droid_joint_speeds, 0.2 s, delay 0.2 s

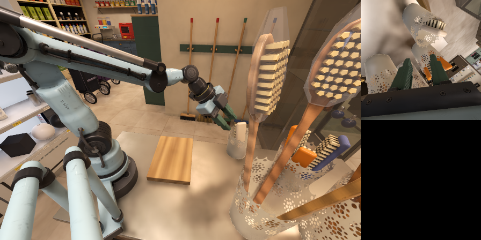R joints 10 -10 114 -26 54 79, 393 -144 200, 52 -45 -73, 86 29 43, 38. Camera 48 -367 482, 44 68 -59, 84 -55 0

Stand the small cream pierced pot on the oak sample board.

[0.03, 0.21, 0.19, 0.00, 0.01, -0.95, 0.63]
